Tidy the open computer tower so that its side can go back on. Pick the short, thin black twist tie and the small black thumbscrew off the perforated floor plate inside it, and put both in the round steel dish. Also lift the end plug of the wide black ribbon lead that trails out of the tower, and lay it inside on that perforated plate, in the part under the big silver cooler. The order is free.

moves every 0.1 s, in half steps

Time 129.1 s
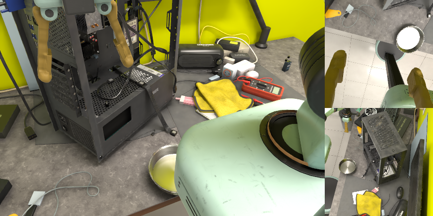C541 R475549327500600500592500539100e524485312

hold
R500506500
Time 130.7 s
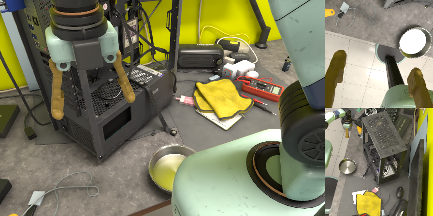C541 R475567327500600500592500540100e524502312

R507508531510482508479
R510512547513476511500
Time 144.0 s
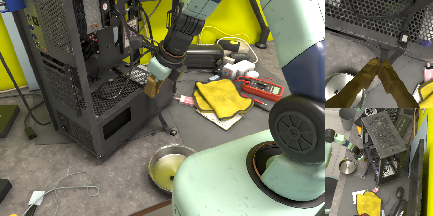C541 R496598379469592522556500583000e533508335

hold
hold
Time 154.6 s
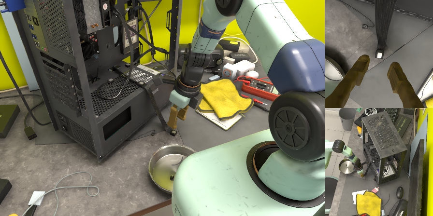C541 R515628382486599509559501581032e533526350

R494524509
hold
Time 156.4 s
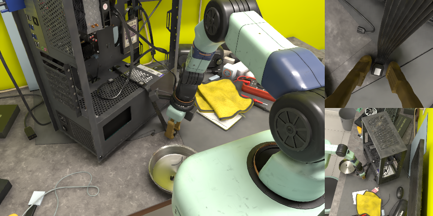C541 R513640384485599509550499587026e531539354

hold
hold
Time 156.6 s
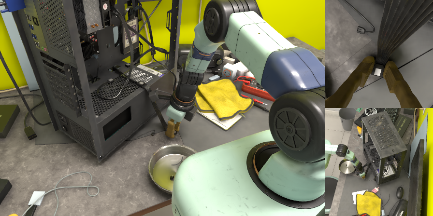C541 R513641384485599509550500587017e531539354

hold
R500502500
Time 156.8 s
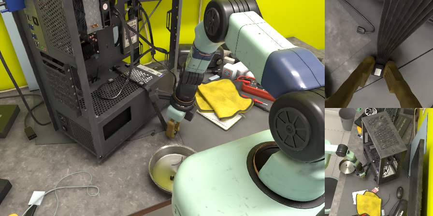C541 R513641384485598509550500587016e531539354

hold
hold
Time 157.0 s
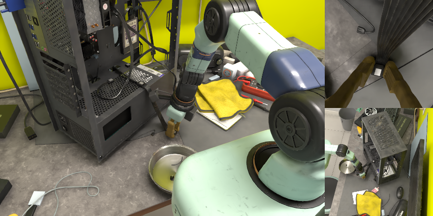C541 R513641384485598509550500587016e531539354

R495490496497510503500
R490474492493518506500
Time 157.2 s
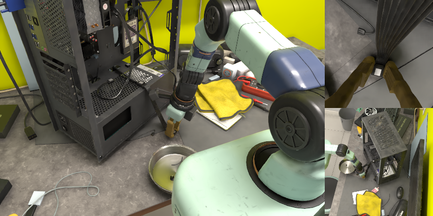C541 R512639383484598508554502584016e531538354

R486460486491524512500
R483450483490530513500
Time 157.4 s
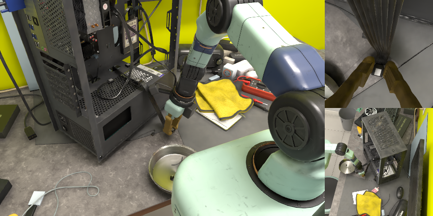C541 R511635382481598507561507579016e531534353

R481448482489532513500
R481448482488532515500
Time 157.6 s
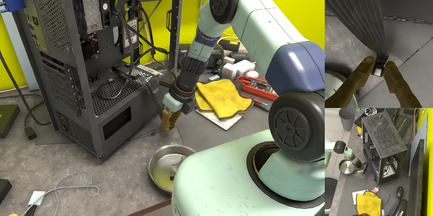C541 R509629380477597506570512570016e532530352

R479448483488534515500
R476450484488534515500
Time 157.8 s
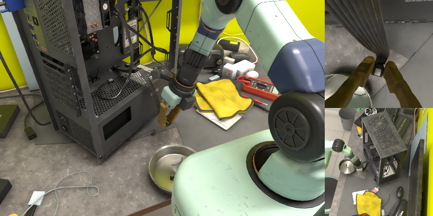C541 R506623378473596505578519560016e533525350

R474452483488532515500
R472452485488532515500
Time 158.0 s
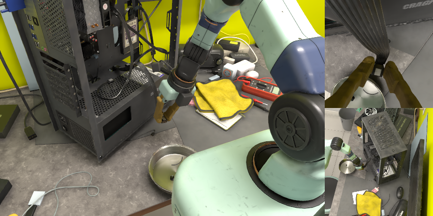C541 R504618376468595505583525549016e533521347

R468454488488532515500
R466456489488534515500
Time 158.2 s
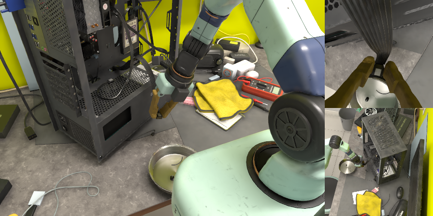C541 R500613375464593505587532538016e533518345

R463458490488534515500
R461458491488532515500
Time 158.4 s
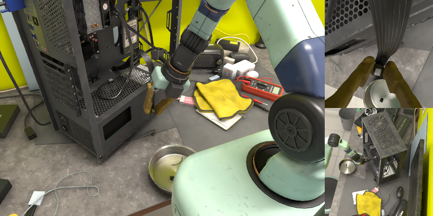C541 R496609374460592506589537525016e533515342

R458460492488532515500
R457462494488532515500
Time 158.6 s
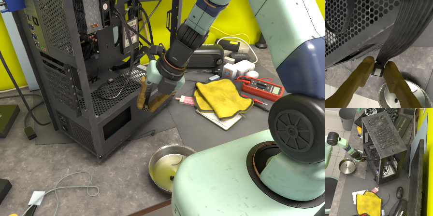C541 R492604373456590507590543512016e532513340

R457464496488532515500
R456466498490532515500
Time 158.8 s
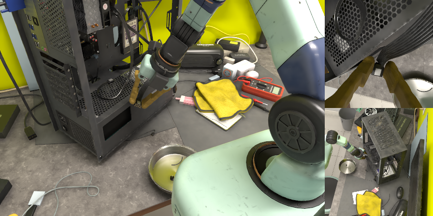C541 R487601372453588509588547499016e531511338

R455470504490534513500
R456476513489534513500
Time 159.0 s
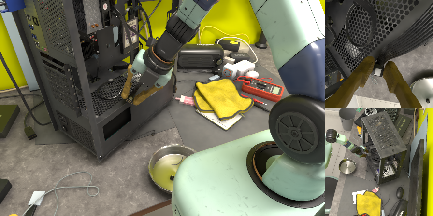C541 R482598373450586512585551486016e530510336

R457482522488532515500
R458488531490532515500
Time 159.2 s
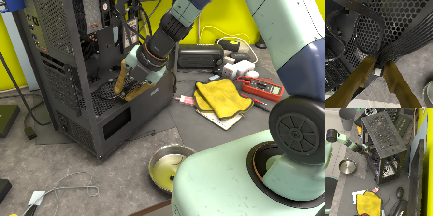C541 R477596375447584514580554474016e529511336

R459494538490534515500
R457498543490534515500
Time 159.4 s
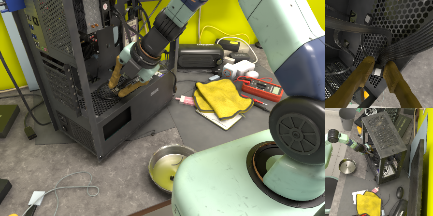C541 R473596379445582517573557462016e527513337

R456498552492532516500
R457500560491530518500
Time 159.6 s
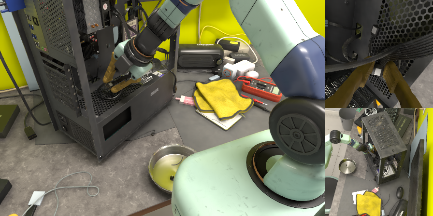C541 R468596385443579520565559452016e525516339

R460500568492528520500
R465500568495524519500
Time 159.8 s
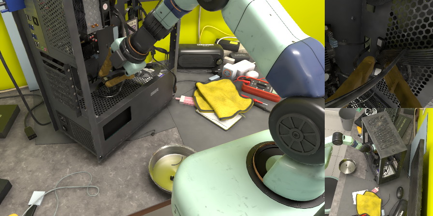C541 R464596392439576523555561444016e524521343

R479502532498512510500
R495506491501500498500
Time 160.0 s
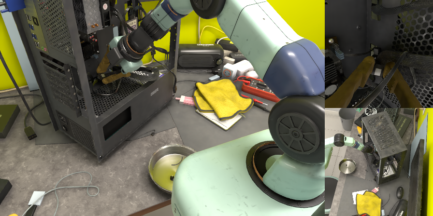C541 R462597394438575525552562442016e523525344

R508506462502492490500
R515508452503488488500
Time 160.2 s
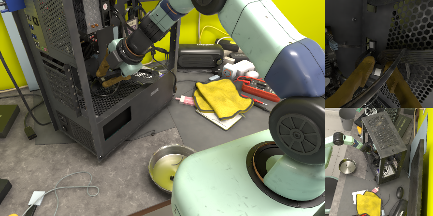C541 R463597390441577524556561444016e522523343

R515510450501488487500
R513510456500490489500
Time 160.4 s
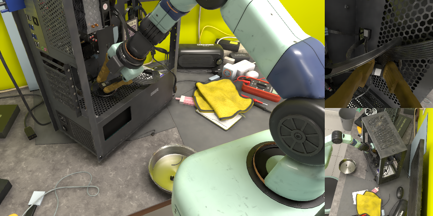C541 R465598384443579522561559447016e522520341

R508506473498494493500
R504504491
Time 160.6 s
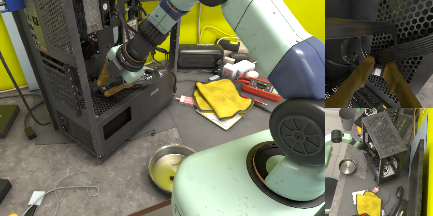C541 R465599382444580521563557447016e522518339

hold
hold
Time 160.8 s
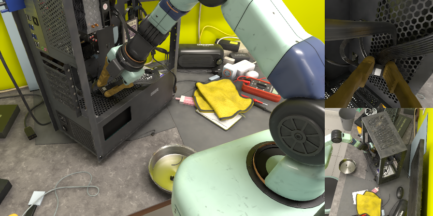C541 R465599382444580520563557447016e522519339

hold
hold
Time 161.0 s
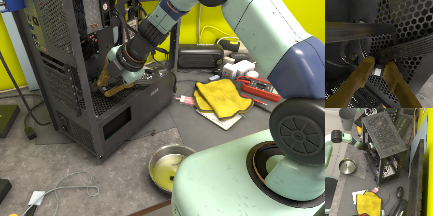C541 R465599382444580520563557447016e522519339

R501500498500500500515
R500500500500500500513
